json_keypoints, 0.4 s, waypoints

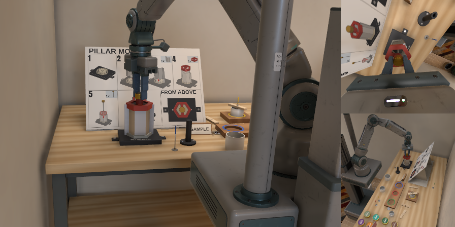R 435 319 968, 0 0 -100, -87 -49 1, 27. Base. Camera -692 461 1239, 94 -20 -28, -20 -98 4
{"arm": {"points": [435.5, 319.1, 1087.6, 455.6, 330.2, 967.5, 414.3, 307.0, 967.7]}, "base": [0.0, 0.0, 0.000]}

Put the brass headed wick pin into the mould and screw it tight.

{"arm": {"points": [434.9, 319.7, 1087.5, 452.6, 323.4, 967.3, 415.3, 312.5, 967.7]}, "base": [0.0, 0.0, -0.001]}
